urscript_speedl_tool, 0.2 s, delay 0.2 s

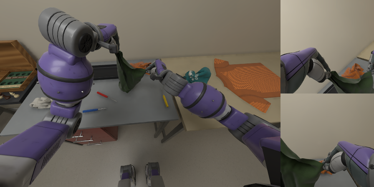R 45 361 412, -52 72 46, 27 -37 89, 0, tips 17 43 124, 25 50 126, 6 43 123, -10 43 56. L -100 218 385, 7 90 43, -15 44 -89, 0, tips 14 -41 123, 18 -53 124, 7 -45 63, -10 -43 56. Base. Head -5 55. Camera 1342, 0 82 58, 100 0 0

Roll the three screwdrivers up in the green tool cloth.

speedl(in_tool([0.008, 0.065, -0.098, 0.19, -0.26, -0.49]), a=5) # right
rq_move(255) # right
set_thumb([0.000, 0.000, 0.000]) # right
set_index([0.000, 0.000, 0.000]) # right
set_middle([0.000, 0.000, 0.000]) # right
set_ring([0.000, 0.000, 0.000]) # right
speedl(in_tool([-0.014, -0.017, 0.008, -0.04, 0.15, 0.31]), a=5) # left
rq_move(255) # left
set_thumb([0.000, 0.000, 0.000]) # left
set_index([0.000, 0.000, 0.000]) # left
set_middle([0.000, 0.000, 0.000]) # left
set_ring([0.000, 0.000, 0.000]) # left
set_base([0.000, 0.000, 0.00])
set_head([0.00, 0.00])
